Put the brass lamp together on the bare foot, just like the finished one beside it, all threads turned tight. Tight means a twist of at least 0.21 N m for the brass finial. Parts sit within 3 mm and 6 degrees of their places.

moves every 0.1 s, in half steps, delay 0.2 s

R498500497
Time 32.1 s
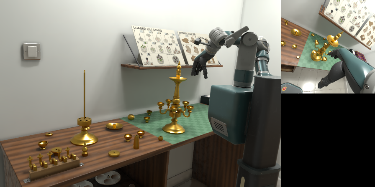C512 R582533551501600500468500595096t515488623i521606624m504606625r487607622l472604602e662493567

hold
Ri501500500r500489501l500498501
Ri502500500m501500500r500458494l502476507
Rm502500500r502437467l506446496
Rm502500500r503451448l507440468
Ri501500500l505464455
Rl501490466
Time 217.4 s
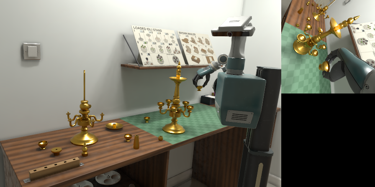C512 R605557625493594535400495492035t515522624i523571625m506572625r490542556l478542551e686567587

R462418426502510499500
R449420428503510500500e478394556
R434428432501510502500e468382556
R427436436501512502500e454376551
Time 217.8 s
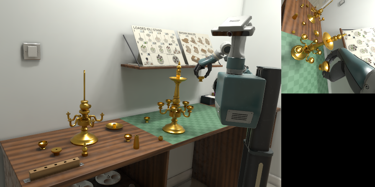C512 R600539610495593538400495501035t515522624i523571625m506572625r490542556l478542551e681557599

R424450442501510502500e443384544
R424460448501510502500
R423466454501510502500
R421472455501508502500e467380478
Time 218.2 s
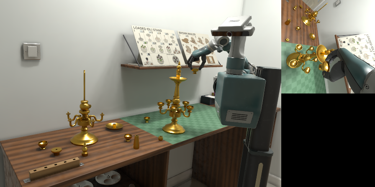C512 R586527598498592540401494509035t515522624i523571625m506572625r490542556l478542551e672531609

R417476456501508502500e469374458
R407480456501510502500e447372455
R397486456501512502500e413386474
R391494458501512502500e389406491
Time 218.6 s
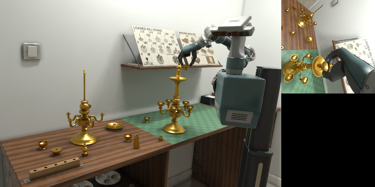C512 R569521590500591541402493516035t515522624i523571625m506572625r490542556l478542551e664504606

R391498458501510502500e375424496
R393502457504510502500e369438491
R405502453504510502500e372452486
R432496452501508502500e400468487
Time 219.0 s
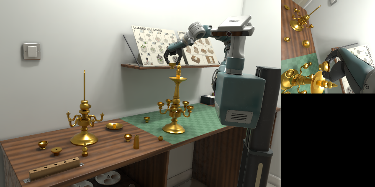C512 R547520581504590543403492524035t515522624i523571625m506572625r490542556l478542551e641482601

R463488456501506502500e436482487
R489490473e471492492
hold
hold
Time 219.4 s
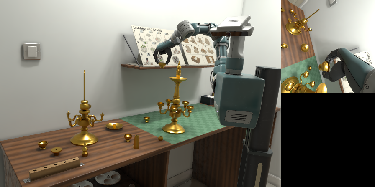C512 R534519572505590544405491530035t515522624i523571625m506572625r490542556l478542551e620474597

hold
R500498497
hold
B501502499
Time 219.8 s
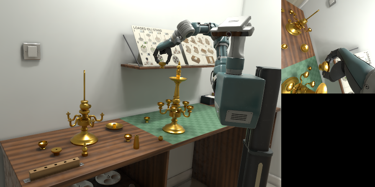C512 R534519572505590544405491530035t515522624i523571625m506572625r490542556l478542551e619473597

B504508497
B508516493
B512524490
B515531487
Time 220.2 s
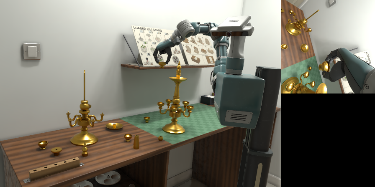C512 R533519572505590544405491530035t515522624i523571625m506572625r490542556l478542551e618473596

B518538484
B522544481
B525550479
B527554477
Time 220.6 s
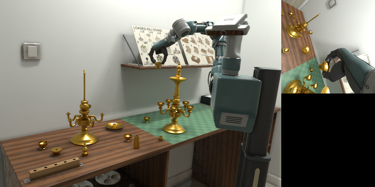C512 R527519562507590544406491534035t515522624i523571625m506572625r490542556l478542551e613473584

B529558475
B531561473
B532563472
B533564472
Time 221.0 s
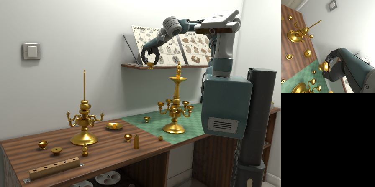C512 R515519548510590543409491541035t515522624i523571625m506572625r490542556l478542551e603473565

B533565472
B532564473
B531563473
B530560474
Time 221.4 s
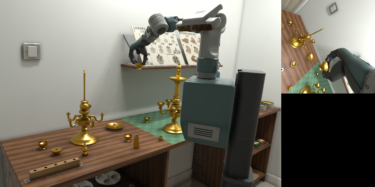C512 R500519533514590542413491548035t515522624i523571625m506572625r490542556l478542551e590473543

B529557475
B527552477
B524548479
B521542482
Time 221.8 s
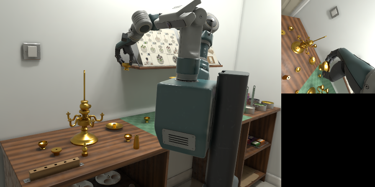C512 R485519520517590541417491554035t515522624i523571625m506572625r490542556l478542551e575474523

B517536485
B514528488
B510521491
B506513494
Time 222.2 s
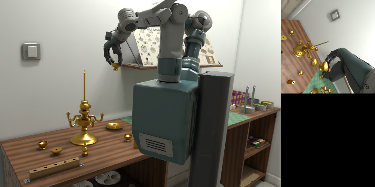C512 R474519512519590540420491559035t515522624i523571625m506572625r490542556l478542551e564474509

B503506497
hold
hold
hold
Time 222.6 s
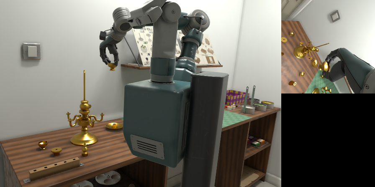C512 R471519510520590540420491560035t515522624i523571625m506572625r490542556l478542551e560474505

hold
R494514512e493520533
R496530537e488546565
R505546565e500566581
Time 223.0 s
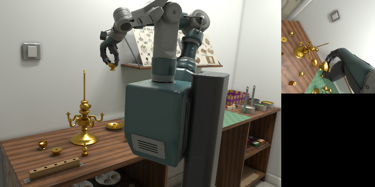C512 R471519510520590540420491560035t515522624i523571625m506572625r490542556l478542551e559473505

R520554578e526574571
R543558578e550582560
R560556567e565596553
R570558560
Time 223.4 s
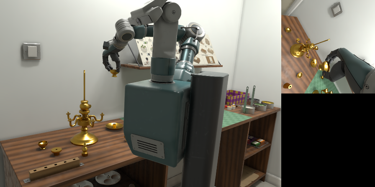C512 R473530525520590539420491560035t515522624i523571625m506572625r490542556l478542551e560485519

R570562554
R565568551502502499500
R559572550
R543578548
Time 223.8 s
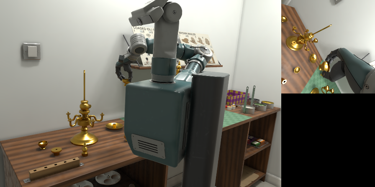C512 R488543538519590539420491560035t515522624i523571625m506572625r490542556l478542551e574509529

R524586550e484718515
R493588549502502499500e486648498
R466582544e493564495
R457556529e500494503
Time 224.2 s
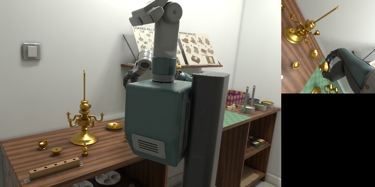C512 R495560548519590539420491560035t515522624i523571625m506572625r490542556l478542551e577549536

R461530515e496464508
R467514510e495462509
R472510509
R469512509
